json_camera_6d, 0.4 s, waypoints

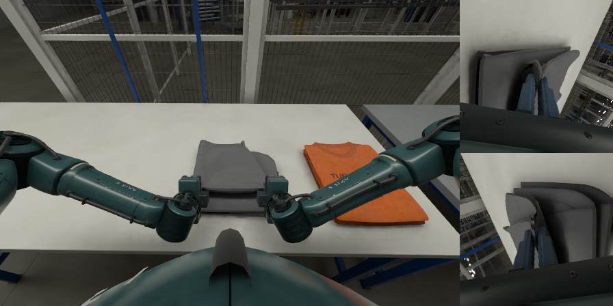R 115 106 547, -1 -11 99, -1 99 11, 8. L -98 106 545, 1 -10 99, 1 -99 -10, 7. Base. Head 0 45. Camera 1335, 0 -71 -71
{"right": {"position": [0.115, 0.106, 0.547], "rotation": [1.000, 0.012, 0.008, -0.012, 0.994, 0.111], "gripper": 0.008}, "left": {"position": [-0.098, 0.106, 0.545], "rotation": [-1.000, -0.008, 0.011, 0.007, -0.994, -0.105], "gripper": 0.007}, "base": [0.000, 0.000, 0.000], "head": [0.001, 0.784]}

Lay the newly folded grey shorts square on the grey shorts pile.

{"right": {"position": [0.115, 0.125, 0.543], "rotation": [1.000, 0.011, 0.007, -0.012, 0.991, 0.135], "gripper": 0.006}, "left": {"position": [-0.099, 0.124, 0.541], "rotation": [-1.000, -0.008, 0.011, 0.006, -0.991, -0.135], "gripper": 0.006}, "base": [0.000, 0.000, 0.000], "head": [0.001, 0.785]}
